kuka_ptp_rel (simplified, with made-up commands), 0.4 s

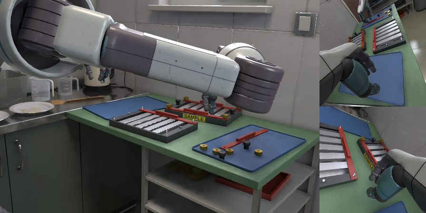R joints 96 50 -73 97 82 -54 -10, 777 -159 102, 1 0 -100, 60 80 1, 20, tips 21 38 153, 29 78 155, 6 78 154. L joints 88 80 -63 105 112 -63 -49, 627 422 165, 0 0 -100, -41 91 0, 35, tips 21 -30 154, 30 -85 154, 5 -86 154. Torso joints 435. Base. Camera -315 -945 477, 69 67 -27, 71 -71 2

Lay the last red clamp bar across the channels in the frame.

R: PTP_REL {A1 -0.83, A2 0.35, A3 3.93, A4 -10.95, A5 16.47, A6 -8.65, A7 -31.26}
L: PTP_REL {A1 0.05, A2 0.01, A3 0.04, A4 -0.01, A5 0.03, A6 -0.04, A7 0.00}
L: GRIP(34.5)
